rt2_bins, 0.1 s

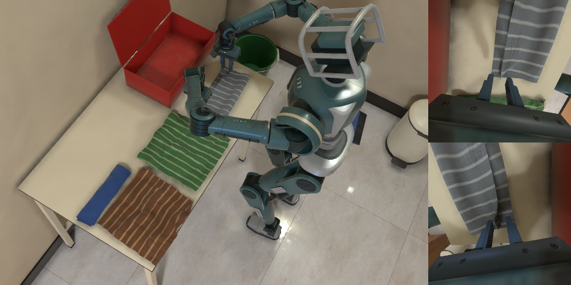R 476 -137 47, -16 10 -98, 99 3 -16, 27. L 476 92 50, -15 -11 -98, -99 0 15, 27. Base. Camera -19 1072 1758, 18 -44 -88, -86 -50 7

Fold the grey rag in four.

0 127 128 138 127 122 128 181 126 128 137 128 122 128 181 128 128 128
